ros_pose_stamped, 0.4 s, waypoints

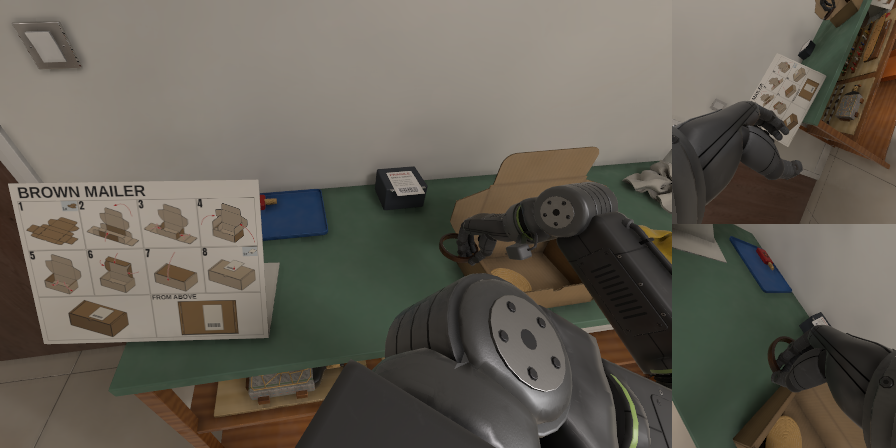R 96 -532 130, 0 0 -100, 90 -44 0, 2, tips 13 31 105, 18 46 106, 4 44 104, -10 48 102, -23 43 92. L 434 242 231, 25 -23 -94, -15 95 -27, 40, tips 12 -13 104, 17 -66 105, 3 -66 106, -11 -66 102, -23 -68 92. Base. Head -57 41. Camera 96 -70 554, 41 -63 -66, -84 -54 0
right_pose: {position: {x: 0.0955, y: -0.5318, z: 0.1299}, orientation: {x: 0.847, y: 0.531, z: 0.001, w: 0.001}}
right_gripper: {position: 0.0017}
right_thumb: {thumb_x: 0.0129, thumb_y: 0.0309, thumb_z: 0.1046}
right_index: {index_x: 0.0179, index_y: 0.0461, index_z: 0.1056}
right_middle: {middle_x: 0.0040, middle_y: 0.0442, middle_z: 0.1043}
right_ring: {ring_x: -0.0105, ring_y: 0.0479, ring_z: 0.1024}
right_little: {little_x: -0.0227, little_y: 0.0426, little_z: 0.0921}
left_pose: {position: {x: 0.4339, y: 0.2423, z: 0.2306}, orientation: {x: -0.093, y: 0.981, z: -0.129, w: 0.114}}
left_gripper: {position: 0.0397}
left_thumb: {thumb_x: 0.0124, thumb_y: -0.0134, thumb_z: 0.1042}
left_index: {index_x: 0.0175, index_y: -0.0656, index_z: 0.1053}
left_middle: {middle_x: 0.0034, middle_y: -0.0658, middle_z: 0.1055}
left_ring: {ring_x: -0.0108, ring_y: -0.0656, ring_z: 0.1019}
left_little: {little_x: -0.0233, little_y: -0.0677, little_z: 0.0917}
base: {forward: 0.0000, left: 0.0000, turn_left: 0.000}
head: {pan: -1.000, tilt: 0.723}

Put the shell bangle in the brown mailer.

right_pose: {position: {x: 0.0018, y: -0.6096, z: 0.1065}, orientation: {x: 0.846, y: 0.533, z: 0.001, w: 0.000}}
right_gripper: {position: 0.0005}
right_thumb: {thumb_x: 0.0119, thumb_y: 0.0436, thumb_z: 0.1002}
right_index: {index_x: 0.0173, index_y: 0.0379, index_z: 0.1022}
right_middle: {middle_x: 0.0031, middle_y: 0.0424, middle_z: 0.1042}
right_ring: {ring_x: -0.0104, ring_y: 0.0459, ring_z: 0.1021}
left_pose: {position: {x: 0.4337, y: 0.2418, z: 0.2307}, orientation: {x: -0.089, y: 0.981, z: -0.125, w: 0.116}}
left_gripper: {position: 0.0399}
left_thumb: {thumb_x: 0.0124, thumb_y: -0.0141, thumb_z: 0.1041}
left_index: {index_x: 0.0175, index_y: -0.0654, index_z: 0.1053}
left_ring: {ring_x: -0.0108, ring_y: -0.0660, ring_z: 0.1018}
left_little: {little_x: -0.0232, little_y: -0.0672, little_z: 0.0916}
base: {forward: -0.0002, left: 0.0002, turn_left: 0.000}
